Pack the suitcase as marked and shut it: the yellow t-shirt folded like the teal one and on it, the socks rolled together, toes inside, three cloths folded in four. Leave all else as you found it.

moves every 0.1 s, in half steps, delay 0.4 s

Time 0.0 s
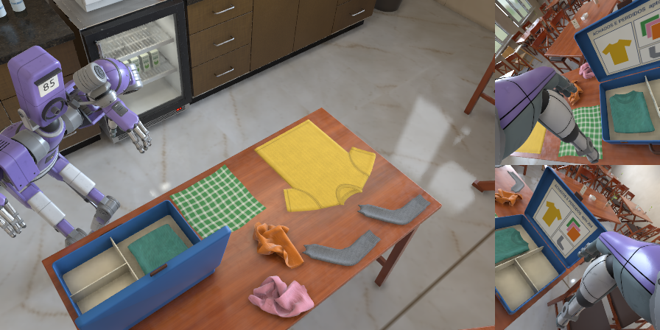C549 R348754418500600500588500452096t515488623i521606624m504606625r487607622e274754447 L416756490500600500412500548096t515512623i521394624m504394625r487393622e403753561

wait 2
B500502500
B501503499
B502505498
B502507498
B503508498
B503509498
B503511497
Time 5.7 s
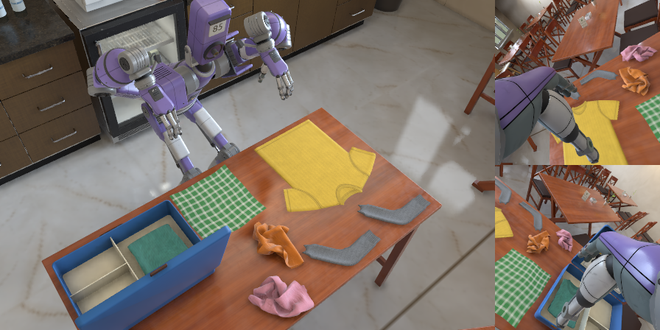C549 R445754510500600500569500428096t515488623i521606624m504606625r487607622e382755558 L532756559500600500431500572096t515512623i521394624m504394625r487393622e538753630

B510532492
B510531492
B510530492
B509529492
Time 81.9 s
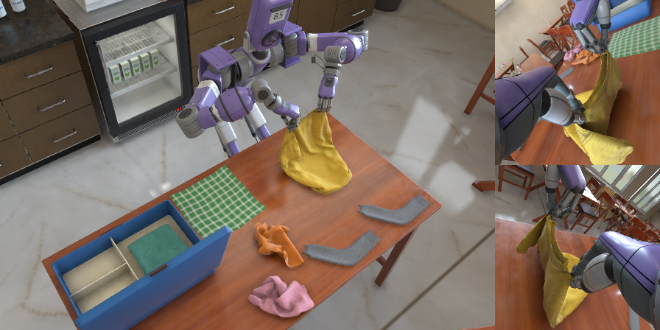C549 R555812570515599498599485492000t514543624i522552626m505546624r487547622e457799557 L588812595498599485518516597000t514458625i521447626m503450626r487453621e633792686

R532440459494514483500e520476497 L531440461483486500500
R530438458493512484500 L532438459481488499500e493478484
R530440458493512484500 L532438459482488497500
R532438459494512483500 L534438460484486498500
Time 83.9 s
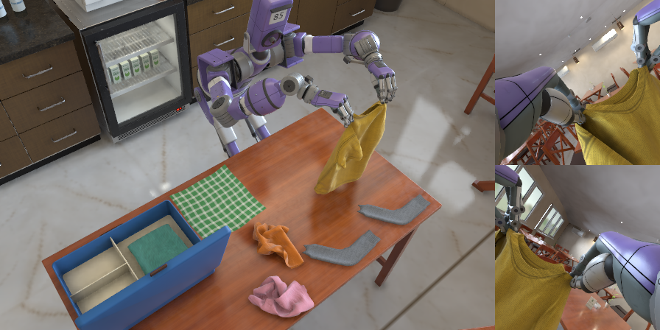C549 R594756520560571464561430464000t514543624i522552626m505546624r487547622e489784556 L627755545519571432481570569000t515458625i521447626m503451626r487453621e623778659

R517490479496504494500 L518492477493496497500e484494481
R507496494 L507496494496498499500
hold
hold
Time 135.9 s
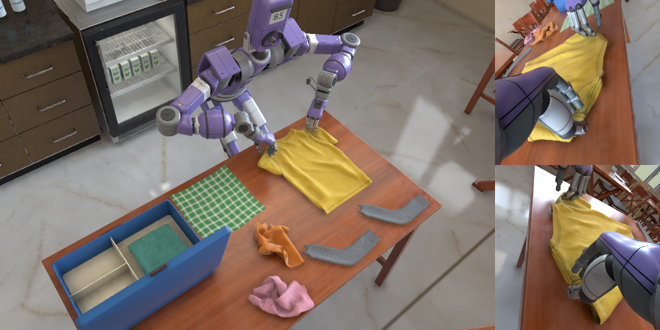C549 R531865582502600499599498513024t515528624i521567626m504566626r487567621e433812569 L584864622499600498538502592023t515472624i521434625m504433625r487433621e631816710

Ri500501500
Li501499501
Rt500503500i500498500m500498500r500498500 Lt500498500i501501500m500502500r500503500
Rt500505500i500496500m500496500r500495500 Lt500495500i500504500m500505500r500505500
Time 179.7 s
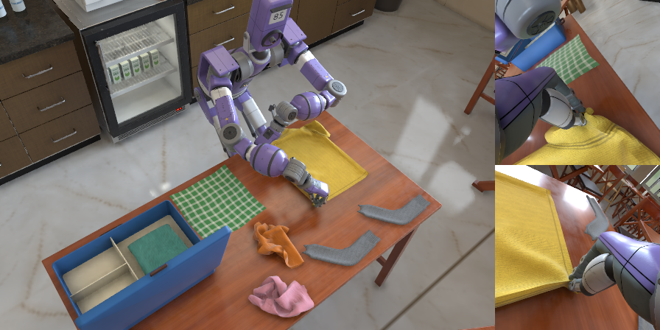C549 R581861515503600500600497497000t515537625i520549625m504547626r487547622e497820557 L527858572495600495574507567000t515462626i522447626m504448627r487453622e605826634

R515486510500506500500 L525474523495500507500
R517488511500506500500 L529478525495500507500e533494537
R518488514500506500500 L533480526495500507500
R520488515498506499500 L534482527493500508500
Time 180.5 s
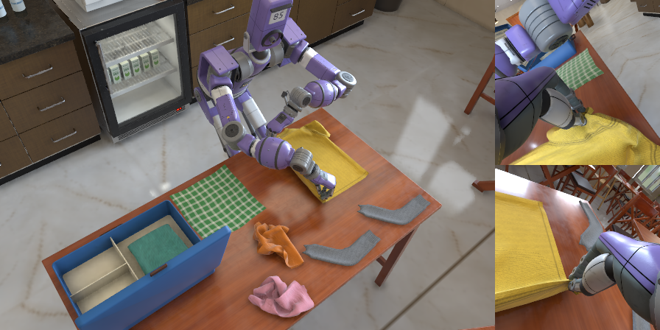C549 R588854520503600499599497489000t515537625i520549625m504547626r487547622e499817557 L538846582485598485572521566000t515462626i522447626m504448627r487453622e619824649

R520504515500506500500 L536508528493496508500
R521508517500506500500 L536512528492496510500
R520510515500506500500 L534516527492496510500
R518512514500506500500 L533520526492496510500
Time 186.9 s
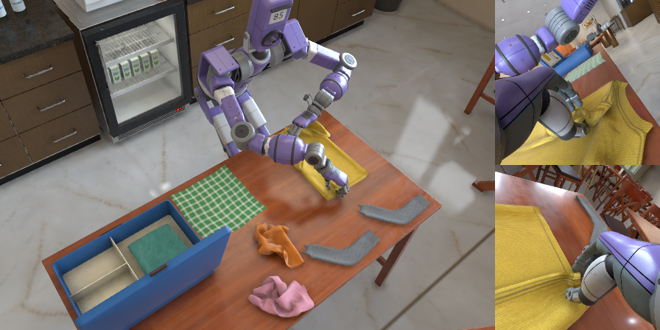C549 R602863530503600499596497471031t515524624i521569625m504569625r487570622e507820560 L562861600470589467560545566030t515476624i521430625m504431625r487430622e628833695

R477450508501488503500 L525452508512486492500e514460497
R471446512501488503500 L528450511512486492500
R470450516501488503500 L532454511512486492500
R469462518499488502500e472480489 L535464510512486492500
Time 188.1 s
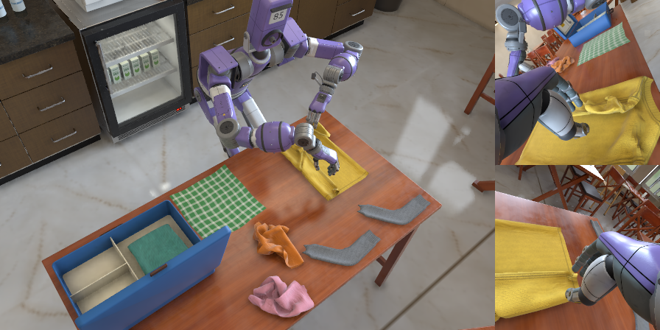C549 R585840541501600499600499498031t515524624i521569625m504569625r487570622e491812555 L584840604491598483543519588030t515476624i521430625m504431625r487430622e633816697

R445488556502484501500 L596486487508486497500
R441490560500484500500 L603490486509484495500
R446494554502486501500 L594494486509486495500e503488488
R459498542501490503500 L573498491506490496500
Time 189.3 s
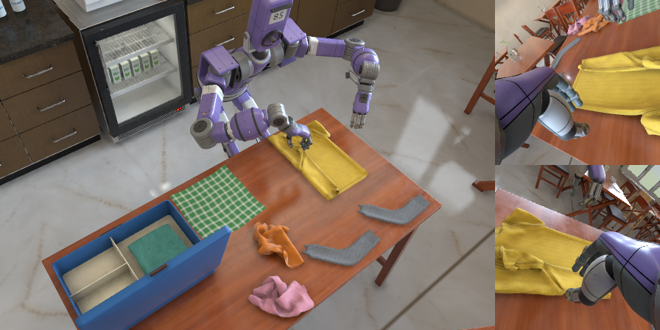C549 R562834564500600500598500521031t515524624i521569625m504569625r487570622e469812554 L625835600499600495522506597030t515476624i521430625m504431625r487430622e634811695

R517506596500484500500 L530512441504474500500t500495499i500503500m500501500
R521510597500484500500e542500498 L531516439504472500500t500502500i500501500m500502500
R526512590500484500500 L528518440503472499500
R533512583500482500500 L522520444503472499500
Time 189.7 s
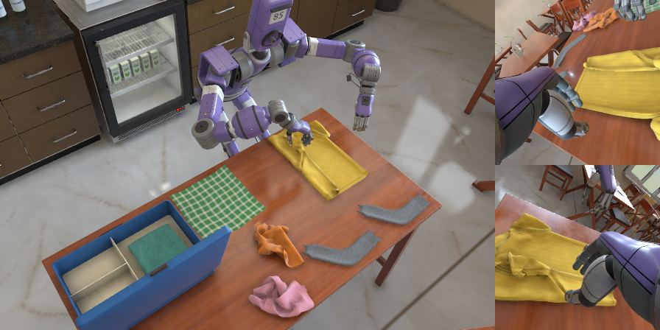C549 R563834575500600500596500527042t515518624i521575625m504576625r487576622e472813554 L629836593499600496512504599025t515471624i521432625m504431625r487432622e634811689

R543514576500484500500 L519520447503472499500
R551516570500488500500 L515524448501474498500
R558520569503490499500 L509528450498476499500e489502457
R568526571503490499500 L508534449498476499500
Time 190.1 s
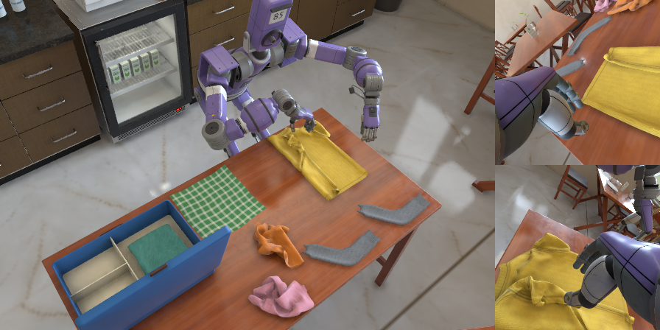C549 R569837595500600499592500539044t515517624i521576625m504576625r487577622e484813554 L635840580500600499491501600025t515473624i521433625m504433625r487432622e632812676

R571530570500490500500e588508529 L505536450496476499500
R565532563498490499500 L501540455496476499500
R553532550501492498500 L499538465499478497500
R534534533501494498500 L497536475499480497500
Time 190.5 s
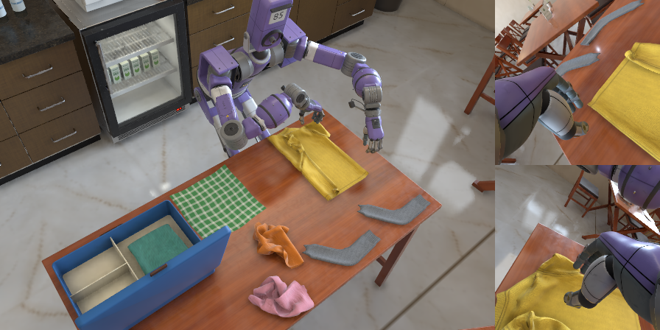C549 R579840608500600500589500546044t515517624i521576625m504576625r487577622e497815556 L637845571500600500475500597025t515473624i521433625m504433625r487432622e630812669

R517532516501496498500 L499534487498486499500
R508532507 L499532493498492499500
R505532504500498500500 L498530495498496499500
R502534501 L499530497500496500500
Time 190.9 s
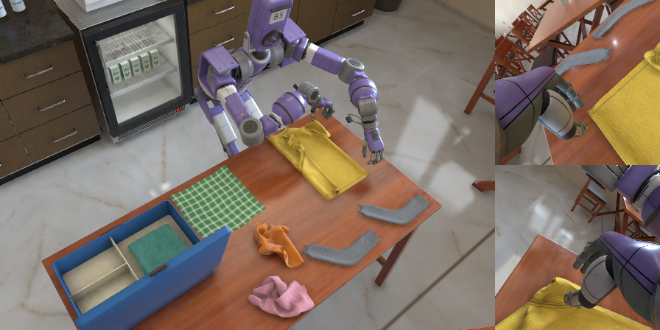C549 R593848621500600499585500552044t515517624i521576625m504576625r487577622e516819564 L638854561501600498457502590025t515473624i521433625m504433625r487432622e626816659

R502534501 L498528499
R501534498 L499526497498498499500
R500534500 L500526500
R500528500 L500520500500498500500
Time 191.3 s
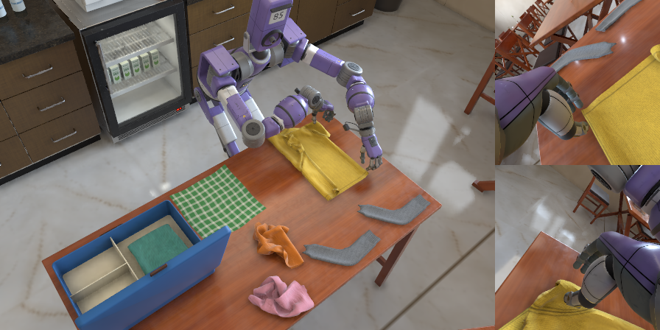C549 R594856623500600500584500554044t515517624i521576625m504576625r487577622e516823565 L638861560501600498452502588025t515473624i521433625m504433625r487432622e625819658

R500520500 L502514501
R500510500 L500508500
hold
Li500499500
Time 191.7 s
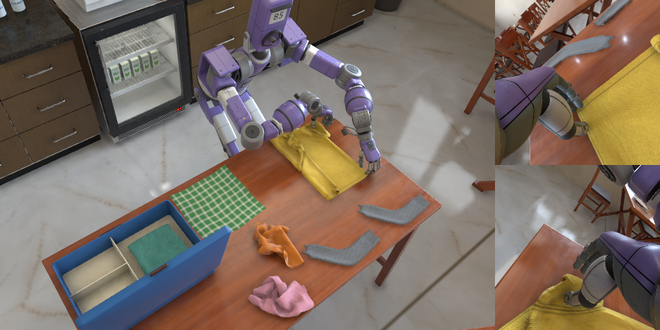C549 R594863623500600500585500553044t515517624i521576625m504576625r487577622e515827566 L638866560501600497451503587025t515473624i521433625m504433625r487432622e625822658

hold
Rt500503500i500497500m500497500r500497500 Lt500499500i500502500m500502500r500503500
R501502498t500506500i500495500m500495500r500495500 Lt500497500i500504500m500504500r500505500
Rm500495500r500495500 Lr500505500
R500504500t500505500i500495500m500495500r500494500 Lt500497500i500504500m500504500r500505500
Rt500504500i500495500m500495500r500494500 Lt500497500i500504500m500504500r500505500
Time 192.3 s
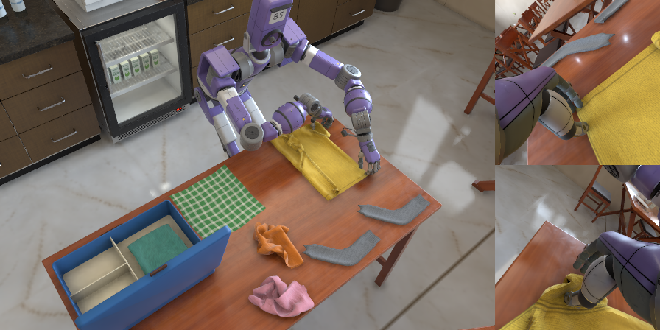C549 R594864623500600500585500553043t515518624i521576625m504576625r487576622e515828566 L637867560501600497451503587025t515473624i521433625m504433625r487433622e624822658

R500504500t500504500i500495500m500495500r500494500 Lt500497500i500504500m500504500r500505500
R500504500t500504500i500495500m500495500r500494500 Lt500497500i500505500m500504500r500505500
R500504500t500504500i500495500m500495500r500494500 Lt500497500i500505500m500504500r500505500
R502504501t500504500i500495500m500495500r500494500 Lt500496500i500505500m500504500r500505500
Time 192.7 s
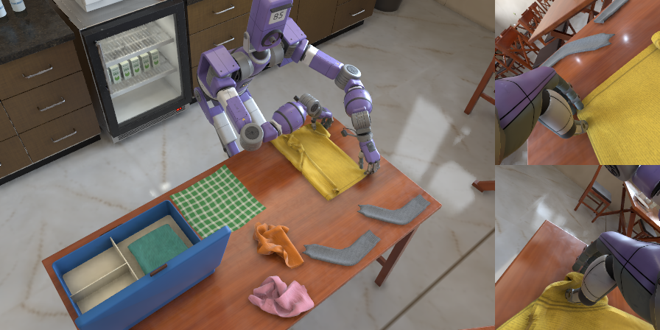C549 R594864622500600500585500553032t515523624i521570625m504570625r487570622e515828566 L637867560501600497451503587018t515470624i521437625m504438625r487438622e624822658

R500504500t500505500i500495500m500495500r500494500 Li500505500m500504500r500505500
R500504500t500505500i500495500m500495500r500494500 Lt500496500i500506500m500504500r500506500
Rt500505500i500495500m500495500r500494500 Lt500496500i500506499m500505500r500506500
Rt500505500i500494500m500495500r500494500 Lt500496500i500506499m500505500
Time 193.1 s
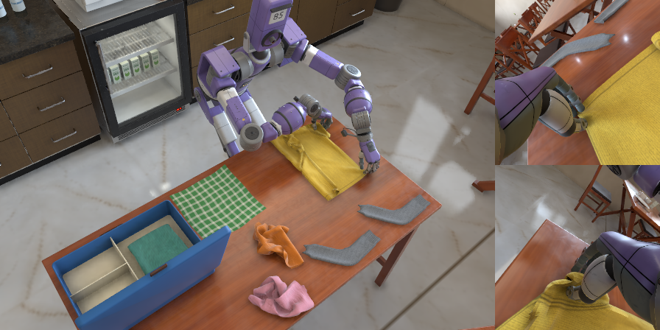C549 R594865622500600500585500553022t515528624i521564625m504564625r487563622e514829566 L637867560501600497451503587010t515467624i521442626m504443625r487444622e624822658

Rt500506500i500494500m500494500r500494500 Lt500495500i500506499m500505500
Rt500506500i500494500m500494500r500494500 Lt500495500m500505500
Rt500507499i500493499m500494499r500494499 Lt500494500i500505499
Rt500508499i500493498m500494499 Lt500492499
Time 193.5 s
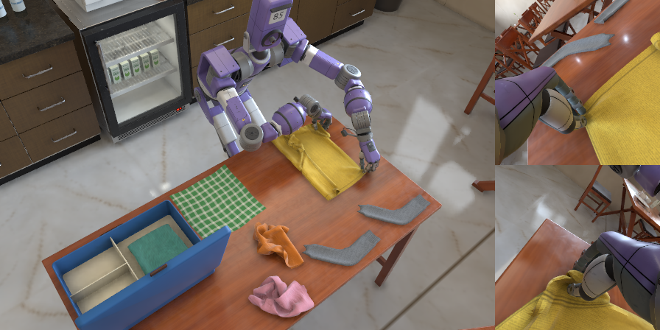C549 R595866622500600500585500553012t515532625i521558626m504558626r487555622e514829567 L637867560501600497451503587001t515464624i521447626m504448625r487451622e624822658

Rt500506499i499494498m500494499 Lt500492498i499506498
Rt501508498i499496499m500498499 Lt501488496i499508497m501503499
Rt501514496i499493498m501496498 Lt501484494i498511496m501504498
Rt502518494i499490496m501495497
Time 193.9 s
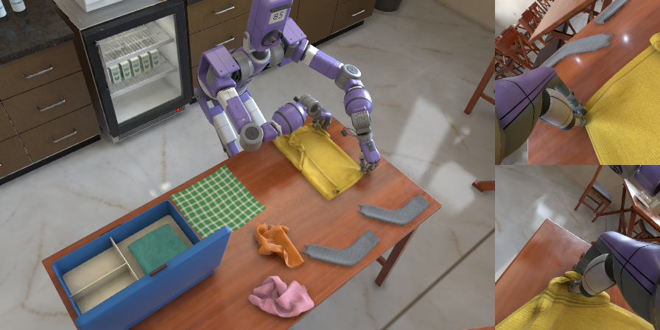C549 R594866622500600500585500553002t515535625i522552626m504552626r487548622e515829567 L637866560501600497451503587000t515462626i522449626m504453625r487453622e624822658

hold
hold
hold
hold
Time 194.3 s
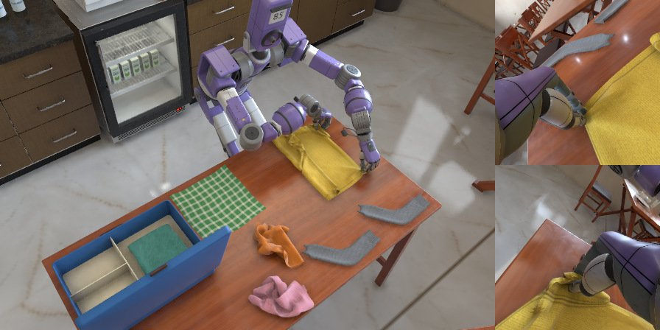C549 R595866622500600500585500553001t515536626i522551626m504551626r487547621e515829567 L637866560501600497451503587000t515461625i521449626m505455625r487453622e624822658

hold
R498492499501500496500e494492493 L500494500
R494482498502500494500 L499484497
R490472494505500493500 L496474494e502482494
R486466492506500491500 L492468493
R485468490506500490500 L490470492
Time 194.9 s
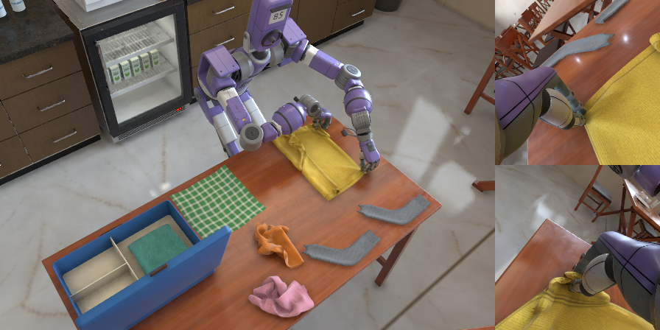C549 R594866622500600500585500553000t515536625i522552626m504551626r487547621e515829567 L637866560501600497451503587000t514461625i521449626m505455625r487453622e624822658

R483472489506500490500 L487474488
R479476487506500491500 L484478487500502500500
R474478483506500491500 L480480485
R471480480506500490500 L479482483500502500500
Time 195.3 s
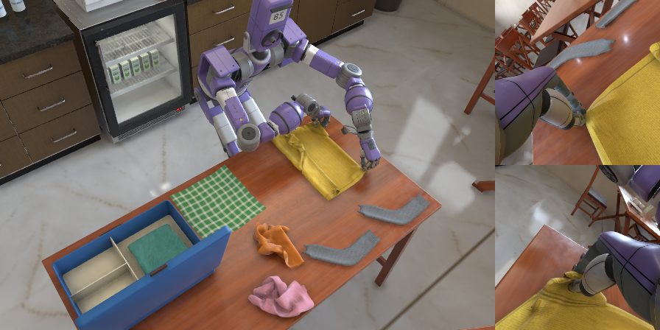C549 R592859621506600503584493553000t515536625i522552626m504551626r487547621e509827563 L636861559501600497451503587000t514461625i521449626m505455625r487453622e625819656

R470484479506500490500 L476484479500504500500
R470488479506500490500 L474488479500504500500
R470494479508500490500i498490497 L474492479
R468500478508502490500 L474498479500504500500
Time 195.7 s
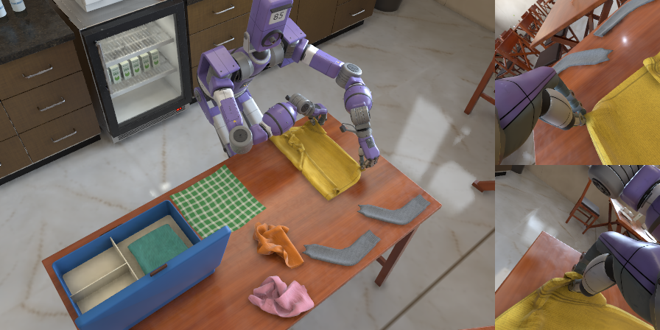C549 R588854618514599507584484553000t515536625i522552626m504551626r487547621e500828560 L633856556501600497452503588000t514461625i521449626m505455625r487453622e623817653

R468506478506504490500 L472504478
R468508478507504488500 L470510477500504500500
R468512478507506488500 L470514477
R470516479506506490500 L474516479500504500500e487500484
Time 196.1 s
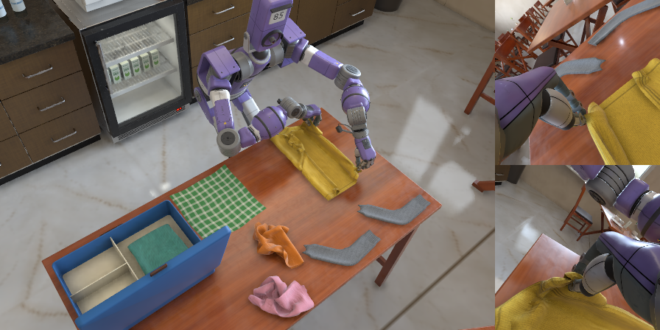C549 R581851614522597513582475551000t515537625i521552626m504551626r487547621e487830558 L627854551501600497454503589000t514461625i521449626m505455625r487453622e621816648

R475520481506504490500 L477516482500504500500
R477524482506504490500 L481520484498504499500
R478528485506504491500 L484524485498504499500
R485524490502504494500 L491522490500504500500
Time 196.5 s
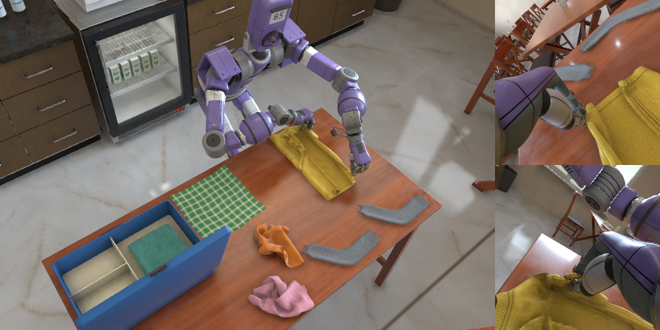C549 R575853609530594516581466547000t514537625i521552626m504551626r487547621e476832559 L621856547501600497456503590000t514461625i521449626m505455625r487453622e618817645

R490518494501502496500 L491516494
R495512496 L494510498
hold
R500500500
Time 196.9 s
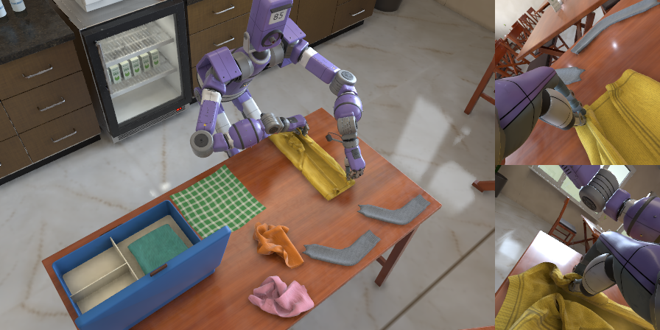C549 R570859605538591519580458542000t514537625i521552626m504551626r487547621e463835562 L617861543501600497459503591000t514461625i521449626m505455625r487453622e615819641

hold
hold
hold
R494500498 L502502501
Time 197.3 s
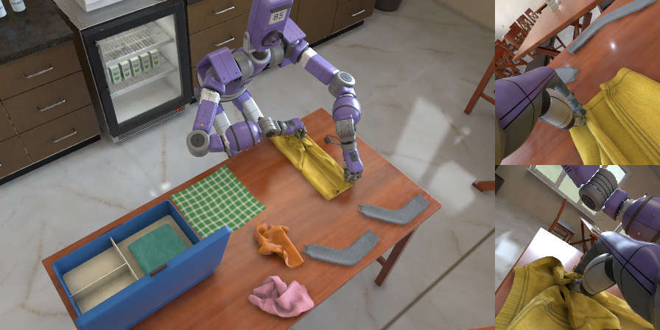C549 R569860605539590520580456542000t514537625i521552626m504551626r487547621e461835563 L616862542501600497460503592000t514461625i521449626m505455625r487453622e615819641

R489500496
R485500494 L502506501
R483500493e480486501 L502508501
R484504491e478486500 L502508501
R484508491 L500508500
R488510493 L500508500
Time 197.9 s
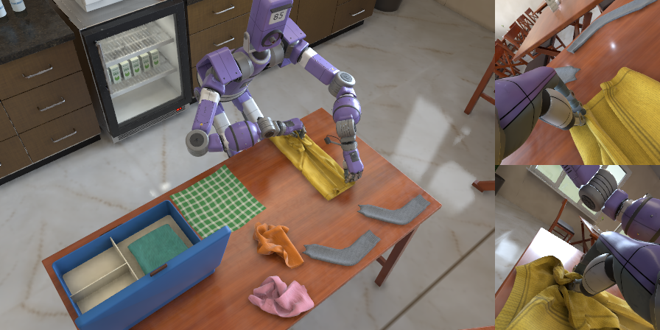C549 R567860604539590520580456542000t514537625i521552626m504551626r487547621e459834563 L616863542501600497460503592000t514461625i521449626m505455625r487453622e615820641

R491508496
R494506498 L500502500
hold
hold
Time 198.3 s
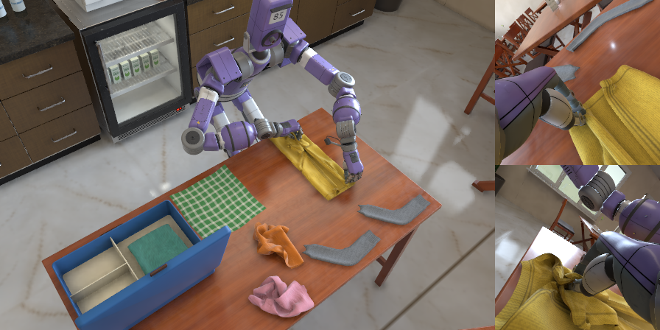C549 R564861602539590520580456542000t514537625i521552626m504551626r487547621e455832563 L616864542501600497460503592000t514461625i521449626m505455625r487453622e614821641

hold
hold
Rt502516495m500495498
Rt502510496i500495498m500500498r500505501 Lt501491496i500505498m499496500r500496500
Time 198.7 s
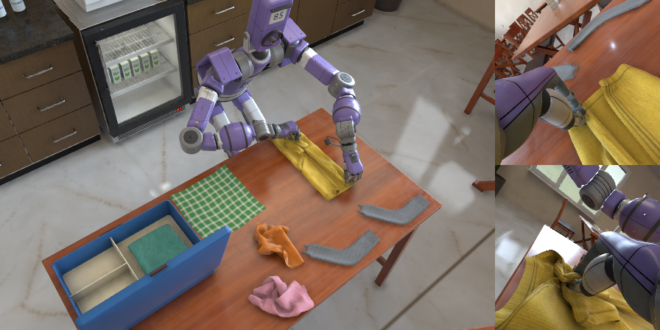C549 R563862602539590520580456542000t514537625i521552626m504551626r487547621e454832564 L616865542501600497460503592000t514461625i521449626m505455624r487453622e614821641

Rt501498498i501507500m500510499r499514501 Lt501503499i501492501m499482504r500490500
Rt501489499i500511499m500514499r499522502 Lt501514500i500488500m499481502r499480500
Rt501487500i500517499m500512499r500516500 Lt501515500i500482500m500479502r500484500
Rt500488500m500511500r501510499 Li499483498m500489498r501491499
Rt500495500i500508500 Li500490499r501494500
Ri500502500m500504501 Lt500501500i500497500r500496500
Li500501501
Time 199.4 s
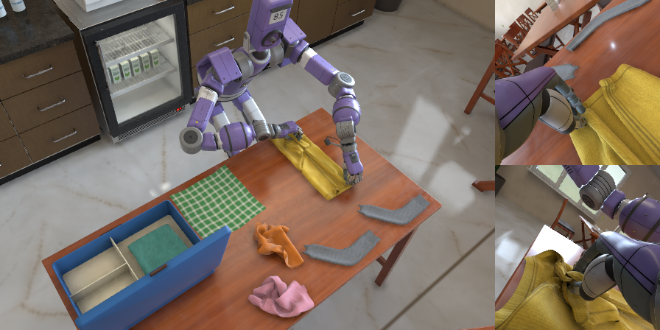C549 R563862602539590520580456542019t515529624i521562625m504563625r486566623e454832563 L616865542501600497460503592018t515471625i521439626m504437627r487436622e614821641

Rt500499501
Li500501500
R500498500 L500498500
R500496500
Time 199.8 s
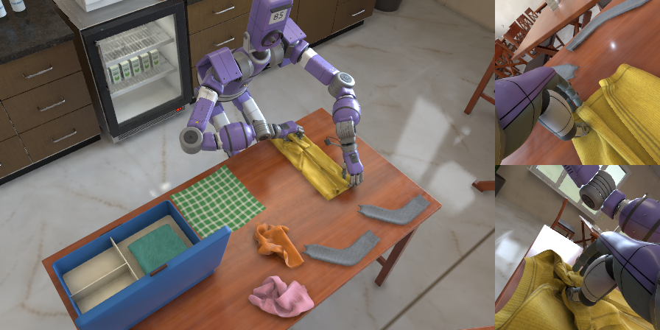C549 R563862602539590520580456542030t515525624i521570625m504570625r487569622e454832563 L616865542501600497460503592031t515476624i521429625m504431625r488431622e614821641

R500494500499500502500t500499500 L500494500
R500492500499500504500 L502492501
R500488500 L502488501
R500486500499502504500t500501500 L500486500
R499480497497504507500t500501500 L499480502500504500500
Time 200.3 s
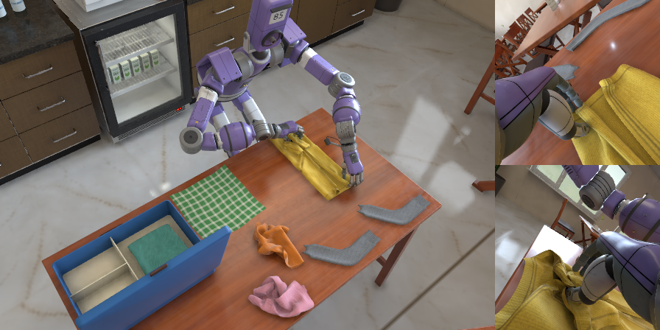C549 R563862602539590520580456542031t515524625i521570625m504570625r487569622e454832563 L616865542501600497460503592030t515476625i521431625m504431625r487430622e614821641

R498476495496506511500 L500474506502506501500
R495466491495510513500 L501462513502506501500
R493456486492512514500 L499452519502508501500
R489452480492510514500 L500448528502508501500
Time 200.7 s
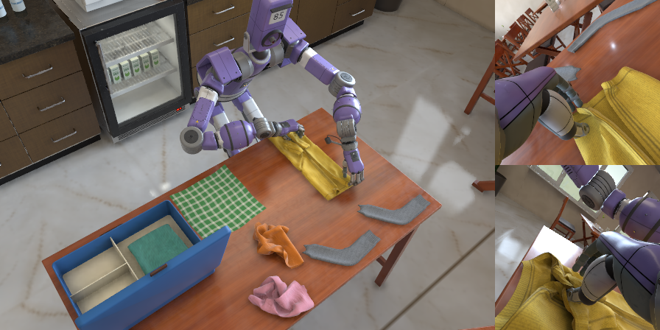C549 R563859602536592518582460541031t515524625i521570625m504570625r487569622e456830562 L616862543501600497461503592030t515476625i521431625m504431625r487430622e615819642

R486452477494510515500 L498446532502508501500e523472524
R486458471496514516500 L498452536502510501500
R485464468496518516500 L496460542502512501500
R483468461496522516500 L494466552502516501500
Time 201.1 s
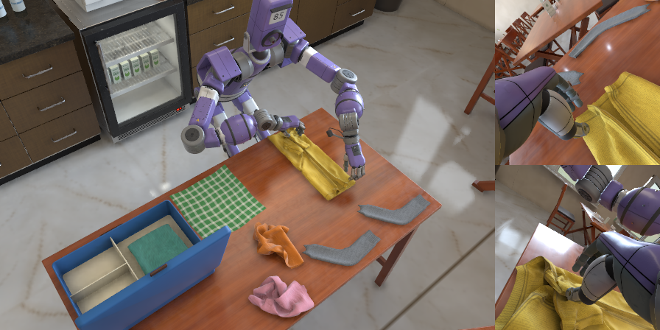C549 R561851599528595511588470537030t515525625i521570625m504570625r487569622e458825559 L616853546501600498466502594030t515476625i521431625m504431625r487430622e618815645

R482470454498524514500 L490470561502518501500
R479474444499524513500 L487472568502516501500
R477474435497524514500e485468500 L485474580502516501500
R476478430497524514500e482470501 L482478588502516501500
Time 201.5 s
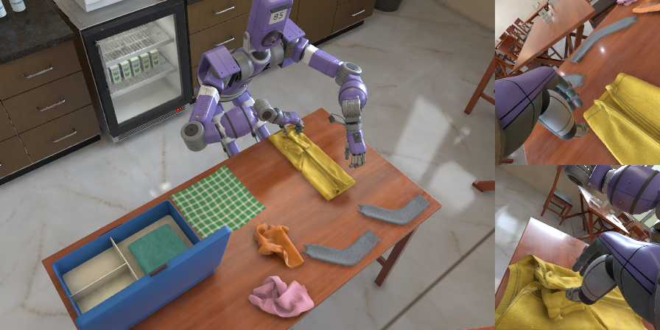C549 R557842592518598505595482527030t515525625i521570625m504570625r487569622e458818558 L616843555500600499474501596030t515476625i521431625m504431625r487430622e624811652

R475482427498524514500 L481482594502516501500
R478486437498520510500 L482486581501514503500
R483490450499514508500 L487490564501512503500e514492557
R490496470498508506500 L493496534
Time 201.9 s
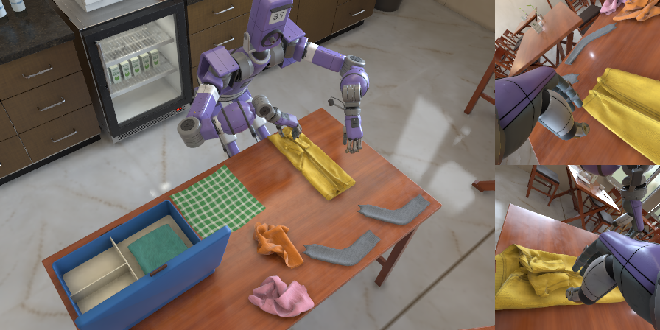C549 R552837579508600501599492509030t515525625i521570625m504570625r487569622e455811558 L613837571501600499486501599030t515476625i521431625m504431625r487430622e630811667

L498500510
L500500500
R500500500500500500500
R499500502t500498500i500501500m500501500r500502500 L499500502t500502500i500498500m500498500r500498500
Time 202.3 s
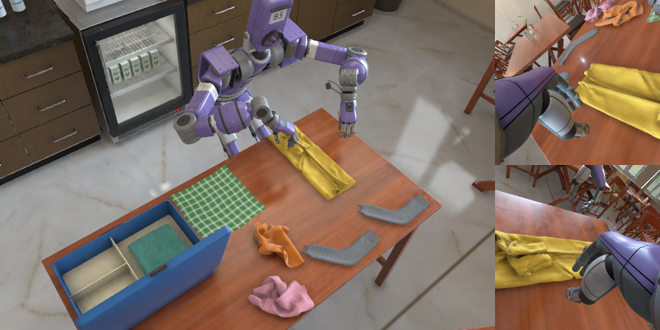C549 R548834566501600500600499496030t515525625i521570625m504570625r487569622e453809558 L609834587500600499496501600030t515476625i521431625m504431625r487430622e633810679

R496504511500494500500i500502500 L489500511500508500500
R493508523500488500500r500502500 L476502523500516500500
R489512532500482500500i500501500m500501500 L465506533500524500500
R486516540500478500500 L458510541500530500500
